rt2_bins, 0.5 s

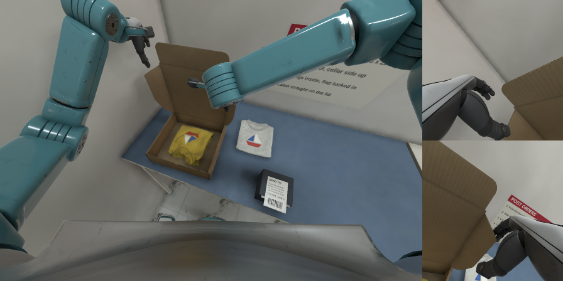R 502 -73 294, 31 -1 -95, 75 -61 25, 61, tips 15 9 124, 21 85 125, 4 85 125. L 632 230 386, 35 -2 -94, -92 -19 -34, 70, tips 15 -4 124, 21 -89 126, 4 -89 125. Base. Camera 117 1 619, 56 1 -83, 1 -100 0

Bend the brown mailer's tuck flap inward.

0 128 119 128 128 128 158 94 128 128 128 128 128 128 128 128 128 141 133 136 140 119 81 70 128 128 128 128 128 128 128 128 128 128 128 128
